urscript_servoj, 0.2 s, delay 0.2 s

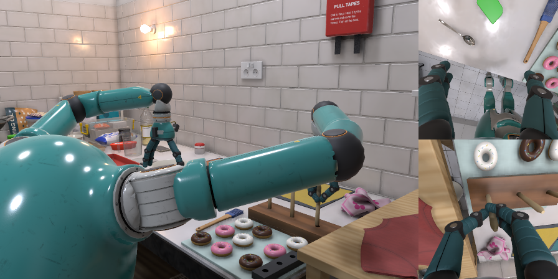R joints 117 82 -74 81 100 -90 -47, 605 -357 896, 11 5 -99, 27 96 8, 0, tips 0 -7 145, 12 3 145, -12 9 147. L joints 131 64 -76 100 -72 97 -24, 509 134 940, 0 0 -100, 0 -100 0, 126, tips 0 75 145, 12 -74 147, -12 -74 147. Torso joints 327. Base. Camera -360 -654 1246, 81 56 -19, 57 -82 -2
servoj([2.0404, 1.4287, -1.2889, 1.4139, 1.7458, -1.5661, -0.8271]) # right
rq_move(255) # right
set_thumb([0.000, -0.007, 0.145]) # right
set_index([0.012, 0.003, 0.145]) # right
set_middle([-0.012, 0.009, 0.147]) # right
servoj([2.2885, 1.1211, -1.3215, 1.7395, -1.2520, 1.6938, -0.4175]) # left
rq_move(0) # left
set_thumb([0.000, 0.075, 0.145]) # left
set_index([0.012, -0.074, 0.147]) # left
set_middle([-0.012, -0.074, 0.147]) # left
set_torso([0.327])
set_base([0.000, 0.000, 0.0000])

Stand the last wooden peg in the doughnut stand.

servoj([2.0295, 1.4510, -1.2837, 1.4521, 1.7334, -1.5330, -0.8058]) # right
set_thumb([0.000, -0.003, 0.142]) # right
set_index([0.012, 0.002, 0.145]) # right
set_middle([-0.012, 0.002, 0.145]) # right
